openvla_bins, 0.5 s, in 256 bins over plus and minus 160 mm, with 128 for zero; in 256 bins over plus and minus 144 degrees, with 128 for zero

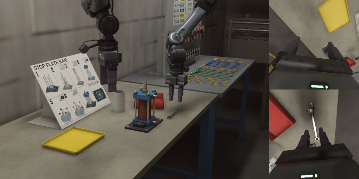R 197 44 1689, -1 96 26, 89 13 -44, 34. L -93 -18 1233, -1 97 26, -33 -25 91, 94. Base. Camera 564, 1 -96 -26

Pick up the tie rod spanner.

127 171 139 128 127 128 93 128 128 128 128 128 128 255 128 128 128
